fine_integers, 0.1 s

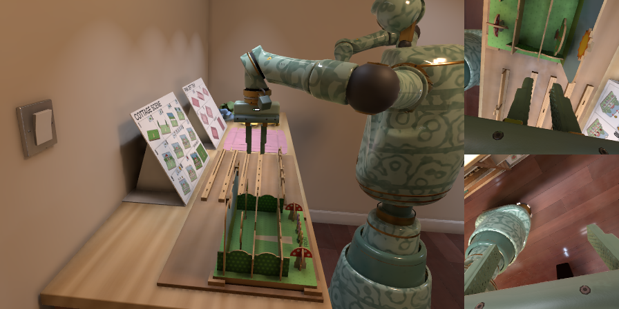R 283 -384 231, -1 0 -100, 0 -100 0, 110. L 397 420 197, -4 0 -100, 95 30 -4, 23. Base. Camera 143 1210 461, 35 -88 -32, -92 -39 3
28287,-38417,23088,31397,-68,-161,11000,39718,41988,19709,-18429,-25054,332,2315,0,0,0

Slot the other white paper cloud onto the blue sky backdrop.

28344,-38428,23122,31402,-64,-144,11000,40369,36629,18768,-18486,-25121,362,2315,8,-12,0
